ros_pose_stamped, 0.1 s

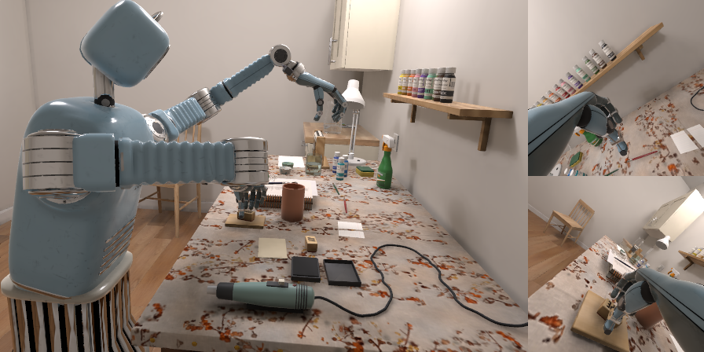R 337 418 46, 2 9 -100, 18 98 9, 54, tips 16 54 128, 25 125 128, 7 124 127, -11 125 122, -28 127 107. L 578 550 335, 0 1 -100, -98 -17 0, 46, tips 16 -58 128, 25 -121 127, 7 -120 127, -11 -121 122, -27 -124 106. Camera 474 -767 460, -7 97 -25, 100 8 4
right_pose: {position: {x: 0.3365, y: 0.4183, z: 0.0463}, orientation: {x: 0.090, y: 0.995, z: 0.044, w: 0.005}}
right_gripper: {position: 0.0544}
right_thumb: {thumb_x: 0.0161, thumb_y: 0.0536, thumb_z: 0.1279}
right_index: {index_x: 0.0251, index_y: 0.1246, index_z: 0.1276}
right_middle: {middle_x: 0.0067, middle_y: 0.1244, middle_z: 0.1270}
right_ring: {ring_x: -0.0114, ring_y: 0.1251, ring_z: 0.1225}
right_little: {little_x: -0.0280, little_y: 0.1274, little_z: 0.1066}
left_pose: {position: {x: 0.5783, y: 0.5503, z: 0.3347}, orientation: {x: -0.766, y: 0.642, z: 0.004, w: 0.004}}
left_gripper: {position: 0.0463}
left_thumb: {thumb_x: 0.0163, thumb_y: -0.0577, thumb_z: 0.1276}
left_index: {index_x: 0.0251, index_y: -0.1207, index_z: 0.1274}
left_middle: {middle_x: 0.0069, middle_y: -0.1205, middle_z: 0.1274}
left_ring: {ring_x: -0.0112, ring_y: -0.1212, ring_z: 0.1222}
left_little: {little_x: -0.0273, little_y: -0.1240, little_z: 0.1059}

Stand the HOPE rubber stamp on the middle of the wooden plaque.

right_pose: {position: {x: 0.3369, y: 0.4166, z: 0.0817}, orientation: {x: 0.090, y: 0.995, z: 0.043, w: 0.006}}
right_thumb: {thumb_x: 0.0164, thumb_y: 0.0529, thumb_z: 0.1278}
right_index: {index_x: 0.0251, index_y: 0.1244, index_z: 0.1276}
right_middle: {middle_x: 0.0067, middle_y: 0.1248, middle_z: 0.1271}
right_ring: {ring_x: -0.0114, ring_y: 0.1253, ring_z: 0.1225}
right_little: {little_x: -0.0279, little_y: 0.1276, little_z: 0.1065}
left_pose: {position: {x: 0.5782, y: 0.5505, z: 0.3347}, orientation: {x: -0.766, y: 0.642, z: 0.004, w: 0.004}}
left_gripper: {position: 0.0468}
left_thumb: {thumb_x: 0.0165, thumb_y: -0.0575, thumb_z: 0.1275}
left_index: {index_x: 0.0251, index_y: -0.1212, index_z: 0.1273}
left_middle: {middle_x: 0.0068, middle_y: -0.1212, middle_z: 0.1274}
left_ring: {ring_x: -0.0111, ring_y: -0.1207, ring_z: 0.1226}
left_little: {little_x: -0.0275, little_y: -0.1233, little_z: 0.1058}
